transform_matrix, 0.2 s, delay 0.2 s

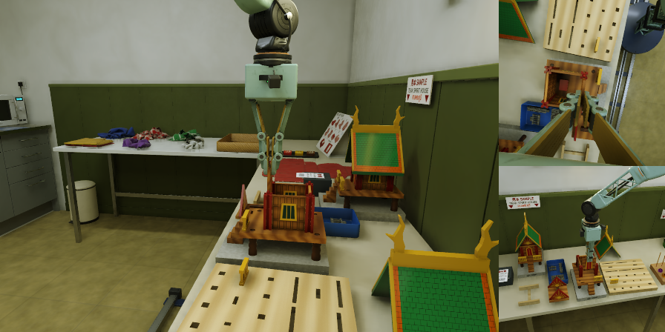R 559 -534 243, -1 0 -100, 0 100 0, 4. Camera -219 -596 427, 96 14 -23, 15 -99 0
matrix: -1.000 -0.002 -0.006 0.559 -0.002 1.000 0.004 -0.534 0.006 0.004 -1.000 0.243; gripper: 0.004

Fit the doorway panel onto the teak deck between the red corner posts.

matrix: -1.000 -0.002 -0.002 0.559 -0.002 1.000 0.000 -0.534 0.002 0.000 -1.000 0.194; gripper: 0.000
